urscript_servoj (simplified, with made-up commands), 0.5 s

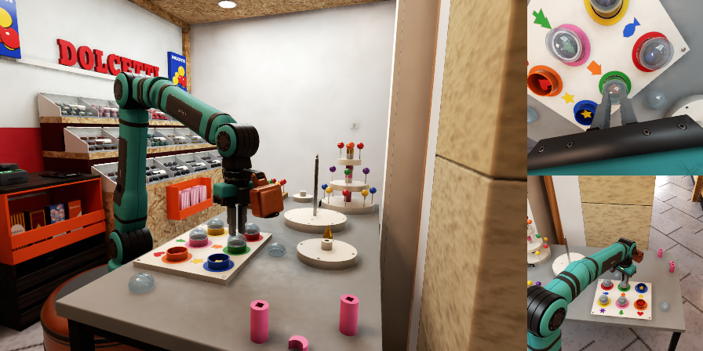R joints 2 5 105 0 69 10, 690 -24 849, -1 0 -100, 20 98 0, 17. Camera 1222 -545 1101, -64 75 -15, 76 65 1
servoj([0.0375, 0.0949, 1.8411, -0.0001, 1.2126, 0.1678])
rq_move(217)

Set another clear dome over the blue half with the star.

servoj([-0.0344, 0.1615, 1.7464, 0.0006, 1.2319, 0.1281])
rq_move(124)
